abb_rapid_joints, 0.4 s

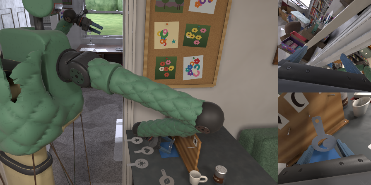R joints 14 82 -73 134 -5 -101 -23, 384 -566 893, 39 -76 -53, -92 -27 -28, 77. L joints 63 39 -28 139 -108 79 54, 578 59 1490, 53 -74 -42, -65 -67 37, 110. Torso joints 842. Camera -594 -848 1663, 82 41 -40, 46 -89 3
T_ROB_R: MoveAbsJ [14.3,82.1,-72.9,133.9,-5.4,-100.7,-23.1], vmax, fine, tool0;
T_ROB_R: g_MoveTo 76.9;
T_ROB_L: MoveAbsJ [62.5,38.5,-27.7,139.4,-108.1,79.2,53.7], vmax, fine, tool0;
T_ROB_L: g_MoveTo 110.0;
Set_torso [842.2];

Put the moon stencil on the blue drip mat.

T_ROB_R: MoveAbsJ [15.1,82.7,-68.8,134.8,5.9,-96.5,-10.1], vmax, fine, tool0;
T_ROB_R: g_MoveTo 71.2;
